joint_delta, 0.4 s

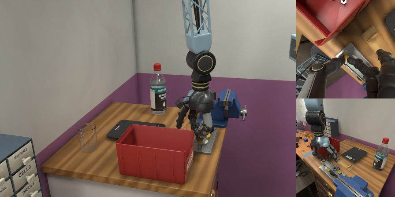R joints 15 52 -5 133 -33 -6 77, 457 -144 80, 0 -1 -100, 46 -89 0, 4, tips 0 -13 172, 30 99 175, 0 14 175, -30 99 174. Torso joints 805. Camera 588 925 643, 5 -93 -36, -100 -3 -5

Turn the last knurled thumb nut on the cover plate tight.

R501505501499503498503553t500471504i500526482m500523502r500526483
